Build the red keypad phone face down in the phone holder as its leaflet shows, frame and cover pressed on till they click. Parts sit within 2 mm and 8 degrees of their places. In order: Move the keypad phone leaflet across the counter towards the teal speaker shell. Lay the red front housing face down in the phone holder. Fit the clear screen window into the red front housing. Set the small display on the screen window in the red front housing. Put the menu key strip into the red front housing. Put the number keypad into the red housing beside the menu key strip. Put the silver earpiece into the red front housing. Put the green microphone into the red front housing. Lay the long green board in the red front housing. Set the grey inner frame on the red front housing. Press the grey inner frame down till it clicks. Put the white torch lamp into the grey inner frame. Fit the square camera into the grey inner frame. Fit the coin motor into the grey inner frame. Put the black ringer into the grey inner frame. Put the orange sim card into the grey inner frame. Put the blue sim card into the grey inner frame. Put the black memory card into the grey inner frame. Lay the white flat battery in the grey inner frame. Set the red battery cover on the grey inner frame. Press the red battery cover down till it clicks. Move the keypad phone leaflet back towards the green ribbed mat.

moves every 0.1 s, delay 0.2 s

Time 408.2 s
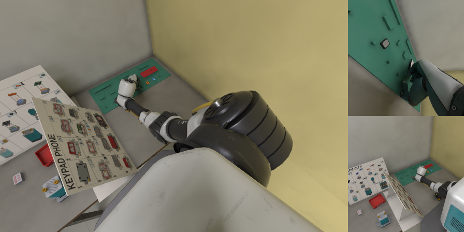C560 R443669400536587532442494581006t518532606i518562608m506543574r490540566l479539560e490617305 E450560

R502497500489500515500
R501497500489500514500
R501497500488500514500
R502498500488500514500
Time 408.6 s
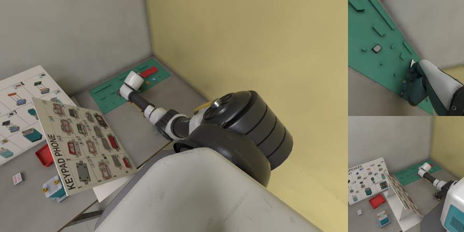C560 R442669400514598516443495582006t518532606i518562608m506543574r490540566l479539560e496618308 E450560

R502498500488500515500
R502499499488501515500
R502498500488500515500
R501499500488500514500
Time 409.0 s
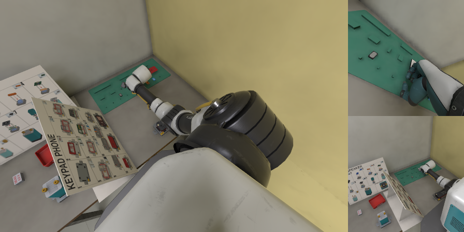C560 R442669400496600501444497583006t518532606i518562608m506543574r490540566l479539560e503617313 E450560

R501499500488500514500
R501499500488500515500
R502499500489500514500
R502498499493500509500
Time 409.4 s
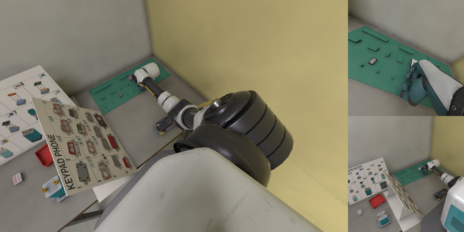C560 R442670399473594482444500583006t518532606i518562608m506543574r490540566l479539560e508614319 E450560

hold
R499498498
hold
hold
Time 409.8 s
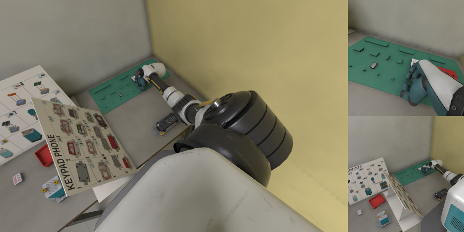C560 R442669399465591476444500583006t518532606i518562608m506543574r490540566l479539560e510613321 E450560

hold
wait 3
R501500498
R502502498
hold
